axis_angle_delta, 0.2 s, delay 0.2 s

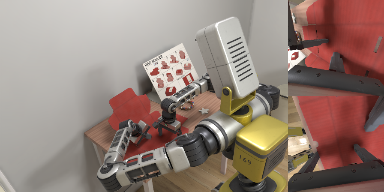R 358 76 14, 2 4 -100, 97 22 3, 109. L 441 149 16, 14 -62 -78, 1 78 -62, 0. Base. Camera -343 607 843, 73 -43 -53, -57 -81 -12

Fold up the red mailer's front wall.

right position: 0.8 0.1 1.9; rotation: 0.90 -0.44 0.06 0.9; gripper: 10.9
left position: 0.0 0.0 -1.3; rotation: 0.85 0.53 0.05 1.0; gripper: 0.0
base: 0.0 0.0 0.0
